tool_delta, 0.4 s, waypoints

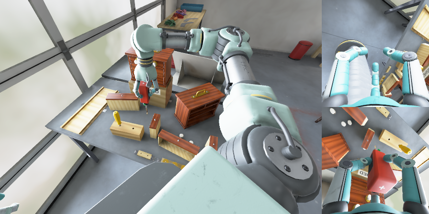R -67 404 465, -5 100 -1, -95 -5 29, 36, tips 0 -18 145, 26 15 146, -26 14 145. L -450 461 38, -7 95 30, -55 -29 78, 43, tips 0 30 147, 26 -15 147, -26 -15 147. Base. Head -40 47. Camera 1511, 0 73 68, 100 0 0

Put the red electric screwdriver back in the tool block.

R554566566498500502485t498504498i474493489m530494487 L501500500500500500499t500500500i500500500m500500500 B500500500 E500500
